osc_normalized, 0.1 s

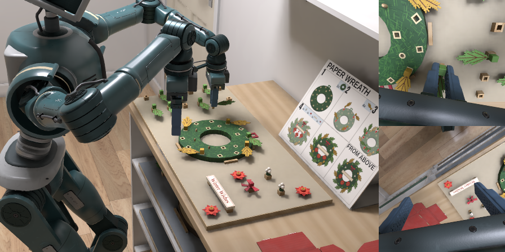R 363 -235 1150, 0 0 -100, 0 100 0, 110. L 484 295 924, 0 2 -100, -13 99 2, 12. Base. Camera 373 -1370 1778, 2 87 -50, 100 0 3

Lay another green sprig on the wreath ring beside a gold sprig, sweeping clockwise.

[0.000, 0.000, 0.000, 0.000, 0.000, 0.000, -1.00, -0.015, -0.082, -0.029, -0.008, -0.010, 0.120, 0.78, 0.000, 0.000, 0.000]
